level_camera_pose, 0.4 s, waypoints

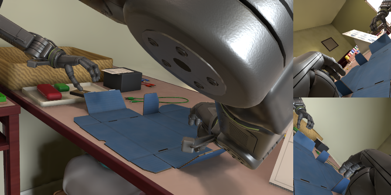R 122 231 585, -8 78 62, -11 -63 77, 46, tips 13 10 104, 18 69 106, 3 69 105, -10 69 102, -23 71 92. L -161 232 929, 59 78 -20, -74 63 25, 47, tips 13 -10 105, 18 -69 105, 3 -69 105, -10 -69 102, -23 -71 92. Base. Camera 1124, 3 27 96, 100 -10 0
R531558396492578562489437577046t500500500i500500500m500500500r500500500l500500500 L460558482559578480426563525047t500500500i500500500m500500500r500500500l500500500 B500500500

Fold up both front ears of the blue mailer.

R519572401491574566490433574046 L462572470563575479429566524047m500501501
